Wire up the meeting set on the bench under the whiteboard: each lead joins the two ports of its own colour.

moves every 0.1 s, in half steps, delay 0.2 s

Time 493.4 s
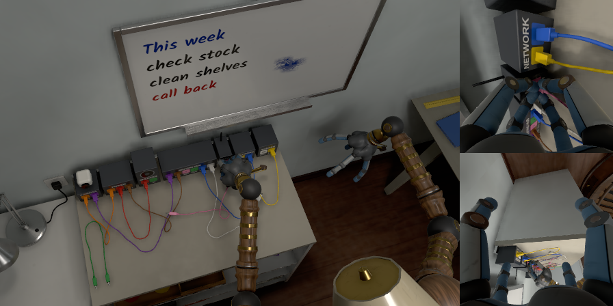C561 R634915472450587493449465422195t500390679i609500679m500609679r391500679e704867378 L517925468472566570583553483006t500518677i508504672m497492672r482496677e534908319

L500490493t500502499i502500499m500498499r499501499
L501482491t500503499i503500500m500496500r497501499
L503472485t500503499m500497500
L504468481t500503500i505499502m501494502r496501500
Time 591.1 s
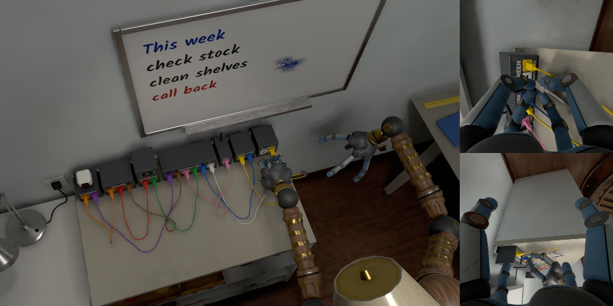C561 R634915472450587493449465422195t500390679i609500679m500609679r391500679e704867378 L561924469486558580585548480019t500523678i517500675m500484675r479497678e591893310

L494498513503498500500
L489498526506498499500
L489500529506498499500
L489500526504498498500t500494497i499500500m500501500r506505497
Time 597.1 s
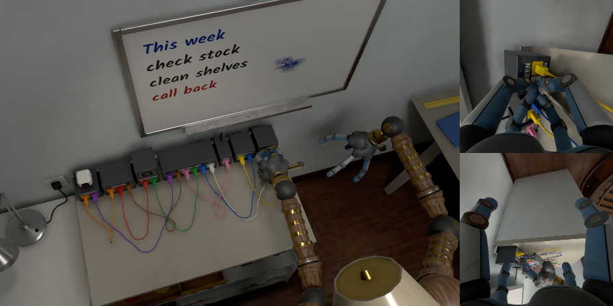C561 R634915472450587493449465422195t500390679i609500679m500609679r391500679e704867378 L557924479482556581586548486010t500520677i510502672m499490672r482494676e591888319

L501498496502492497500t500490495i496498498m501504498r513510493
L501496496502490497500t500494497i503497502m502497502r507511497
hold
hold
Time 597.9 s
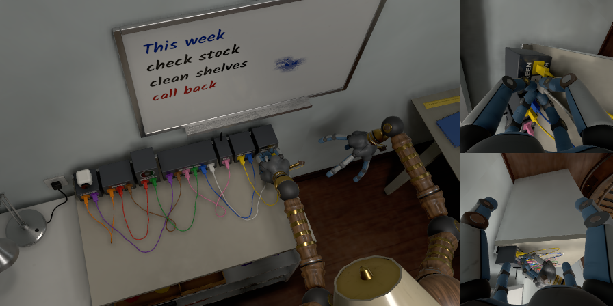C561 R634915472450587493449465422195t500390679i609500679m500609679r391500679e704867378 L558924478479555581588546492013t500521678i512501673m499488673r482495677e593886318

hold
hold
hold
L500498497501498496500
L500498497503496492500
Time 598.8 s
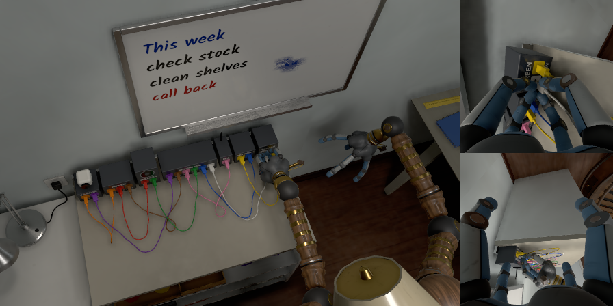C561 R634915472450587493449465422195t500390679i609500679m500609679r391500679e704867378 L558924478479556580590543494013t500521678i512501673m499488673r481495677e594886319

hold
L496498502t500490495i497499498m501504498r511510494
Lt501488493i494499496m501506496r514511492
Lt501487492i491499494m501509494r517511490
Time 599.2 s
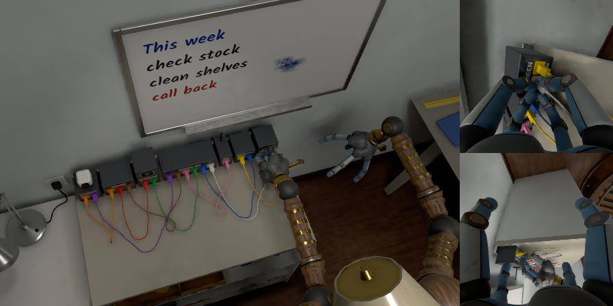C561 R634915472450587493449465422195t500390679i609500679m500609679r391500679e704867378 L557924479479556580590543494013t500521678i512501673m499489673r481495677e593885319

Lt501485491i490499493m501510493r519511488
Lt501483491i489498493m501511493r521511487
Lt501483490i489497493m502511493r522512486
hold
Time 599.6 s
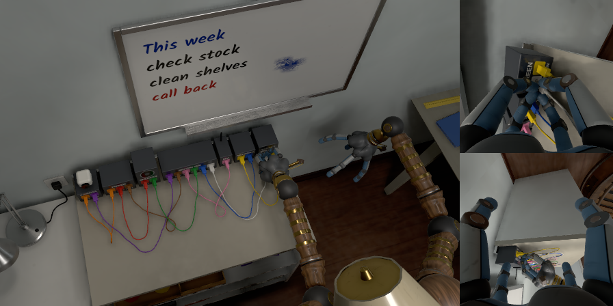C561 R634915472450587493449465422195t500390679i609500679m500609679r391500679e704867378 L557924479479556580590543494007t500520677i508503670m497493670r482494676e593885320

L497498500i491496494
hold
L497498500499500504500
L499498502
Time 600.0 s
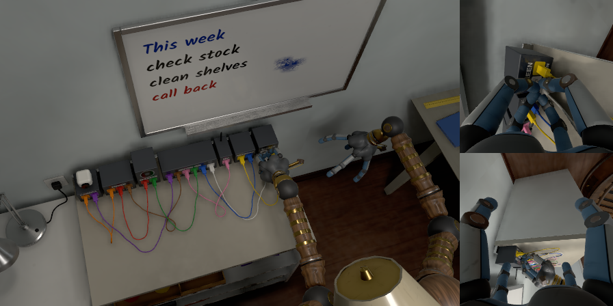C561 R634915472450587493449465422195t500390679i609500679m500609679r391500679e704867378 L557924479479556580590543494006t500519676i507504670m497494670r482494676e593885320

L499498502499500504500
hold
L496498502503498500500
L495498504
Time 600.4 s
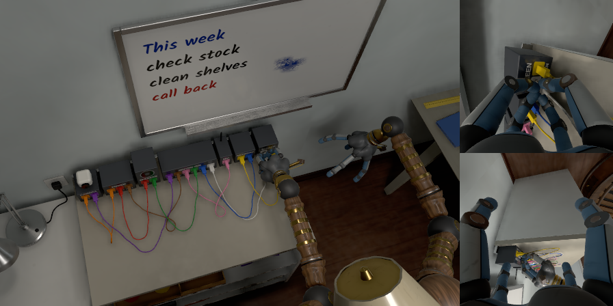C561 R634915472450587493449465422195t500390679i609500679m500609679r391500679e704867379 L558925479478556580589545493006t500519676i507504670m497494670r482494676e594885320

hold
hold
hold
Lr522514487
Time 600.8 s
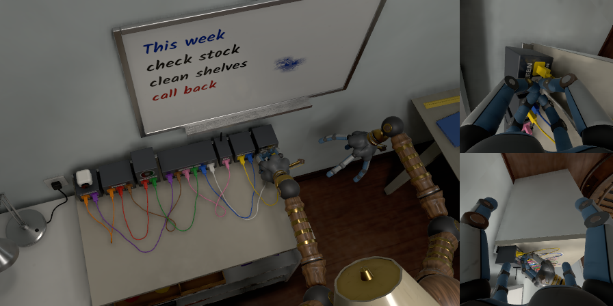C561 R634915472450587493449465422195t500390679i609500679m500609679r391500679e704867379 L558924479478556580589545494005t500519676i507504670m497494670r482494676e594885320

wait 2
L497498500
L498498499500500503500
L498498499499498504500
L500498500499498504500
L499498502499498504500
L499498502499498504500
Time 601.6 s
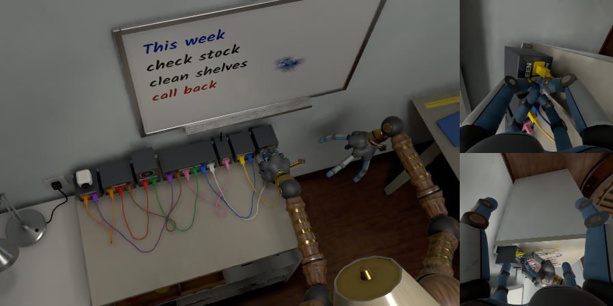C561 R634915472450587493449465422195t500390679i609500679m500609679r391500679e704867379 L558925479476556579588547494006t500519676i507504670m497494670r482494676e594884320

Lt500485491i490496494r524506485
L496498502500500503500
hold
L495500504501500498500
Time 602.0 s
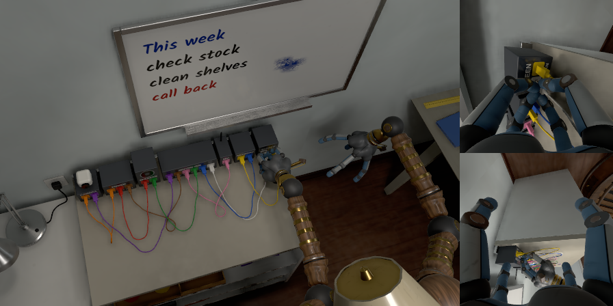C561 R634915472450587493449465422195t500390679i609500679m500609679r391500679e704867379 L558924479474556579587549494005t500519676i507504670m497494670r482492676e595883320

hold
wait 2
L498500503t500483491i488496492m502512492r526508484
Lt500483490i487496491m502513491r527508483
L497500505t500483490
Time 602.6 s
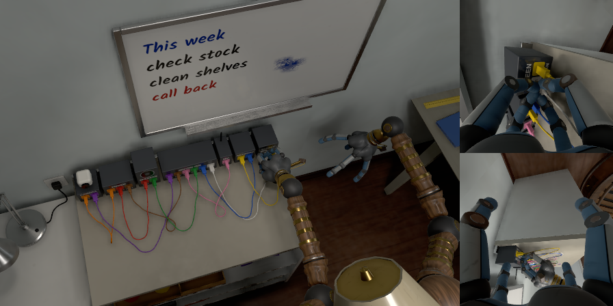C561 R634915472450586493449465422195t500390679i609500679m500609679r391500679e704867379 L558925479474556579587548494005t500518676i507504670m498494670r483492676e595883321

L495502507t500483490i486496491
L495502507
L495502507
L495502507
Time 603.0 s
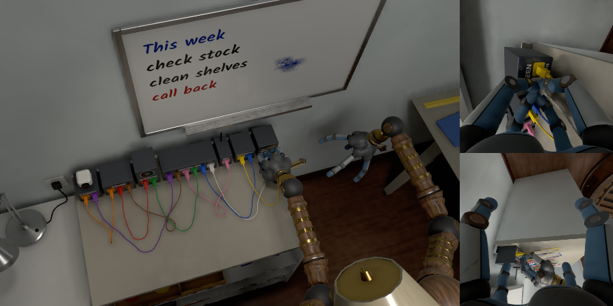C561 R634915472450587493449465422195t500390679i609500679m500609679r391500679e704867379 L558925480474556579587549494004t500518676i507504670m498494670r483491676e595883321

L494502508
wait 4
L494502508t500481489i485496489m502515490r528509481
L496502509t500481488i484496488m502516489r529509480
L495502511
L494504513
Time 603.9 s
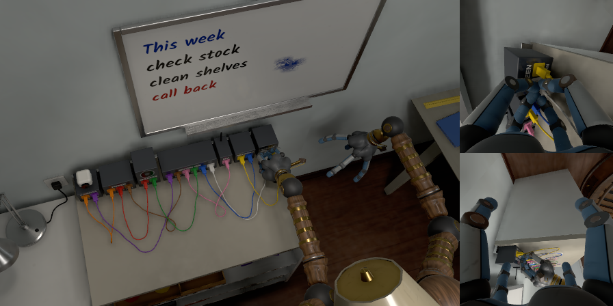C561 R634915472450587493449465422195t500390679i609500679m500609679r391500679e704867379 L558925480474556579587549494004t500517676i507504670m498494669r483491676e594883321

L494504513
L495504514
L494504515
hold
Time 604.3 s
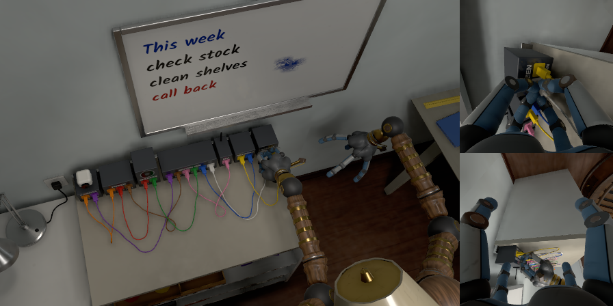C561 R634915472450587494449465422195t500390679i609500679m500609679r391500679e704867379 L558925480474556579587549494003t500517675i507504670m499494669r484490675e594883322

hold
hold
hold
L496498509t500485491i487496491m502513492r525505484
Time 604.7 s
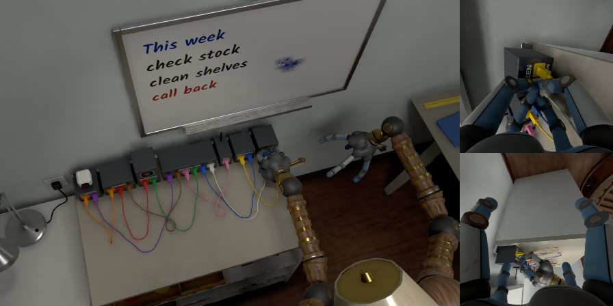C561 R634915472450587493449465422195t500390679i609500679m500609679r391500679e704867379 L558925481475556579587548494003t500516675i507504670m498494669r484490675e594883322

L495494507t500494497i499496500m502500500r512505493
L497492505t500505502i514496507m502486507r497504501
L498490503t500509504i518496509m502481509r491505504
Lt500513504i518497507m501481508r487507504
Lt500514504r487507503
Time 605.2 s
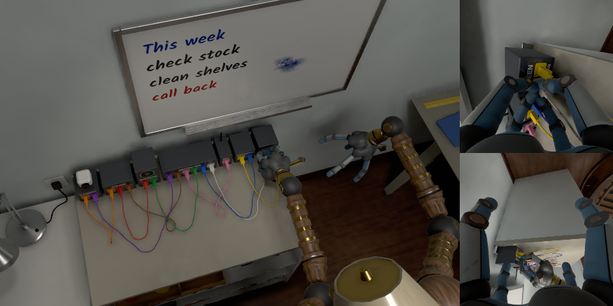C561 R634915472450587493449465422195t500390679i609500679m500609679r391500679e704867379 L557924481474556579587549494010t500518675i513502674m500487673r482489676e594883322

Lt500514504i514498504m500489503r490508501
Lt500514505i515497506m501489504r497508501
Lt500514505i516496506m501488504r502504500
Lt500515506i517496507m502488505r504501500
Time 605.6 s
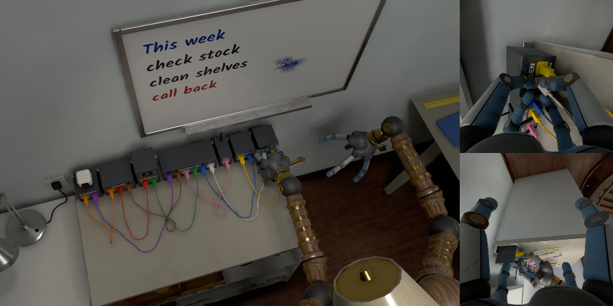C561 R634915472450587493449465422195t500390679i609500679m500609679r391500679e704867379 L557924480474556579587549494025t500523676i519503675m499478676r468498679e594883322

L505496503i519495507m502488505r504499499
L506494502t500515506i519495507m503488505r503500499
L508494496t500515505i520494507r503500499
L510494490t500515505i519494507m503490504
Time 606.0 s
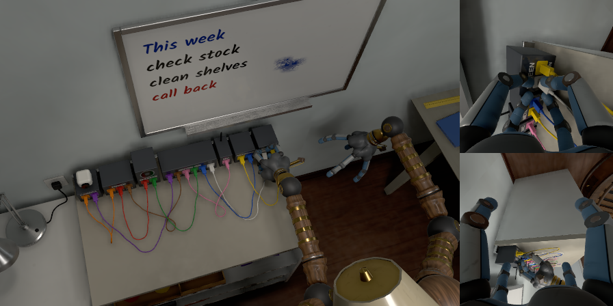C561 R634915472450587493449465422195t500390679i609500679m500609679r391500679e704867379 L557923480474556579587549494033t500526678i524502676m499473678r471500679e594883321

L514496480i517495506e512498486
L518498471502500501500m501497501e514504476
L515508471506506509500t500509503i507498502m499505498r499500500
L508524479507510517500t500498500i491502498m499509497r502500500
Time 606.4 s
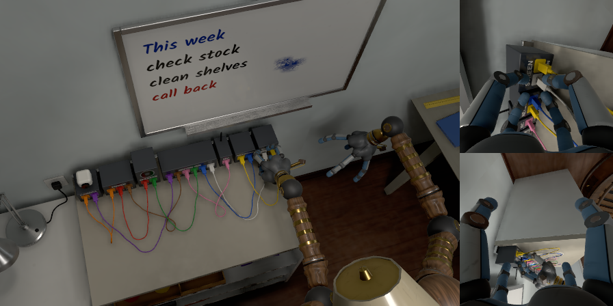C561 R634915472450587493449465422195t500390679i609500679m500609679r391500679e704867379 L559923475474555579587550494051t500534681i541496683m501464682r473500679e596885316

L503528485508510520500t500491498i484504496m499511497
L500522490507508517500t500489498i485504496m499508499
L500512493505506511500t500494497i490502496m499505498r503500499
L500504497t500489495i482501492m500515493r515500493
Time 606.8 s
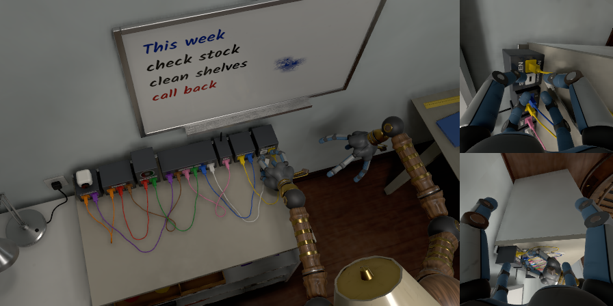C561 R634915472450587493449465422195t500390679i609500679m500609679r391500679e704867378 L560928473473547584579561492034t500527679i529499680m500474679r475500679e592893309

Lt500497499i495500498m500505498r504500499
Lt500491496i487500494m500513494r512500494
L498498496t500486492i481500488m500519488r518500488
Lt500505503i506500504m500492504r492500504
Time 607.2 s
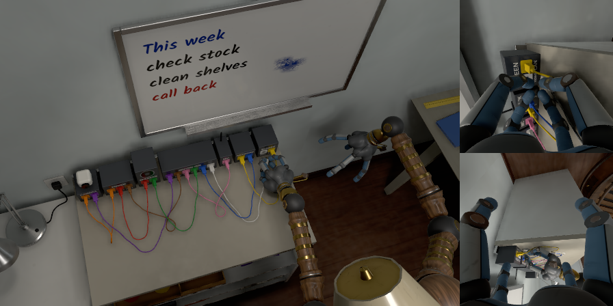C561 R634915472450587493449465422195t500390679i609500679m500609679r391500679e704867378 L560928473473546585578563491018t500520677i518500675m500483675r483500675e591893309

hold
Lr487499507
hold
Lt500502501
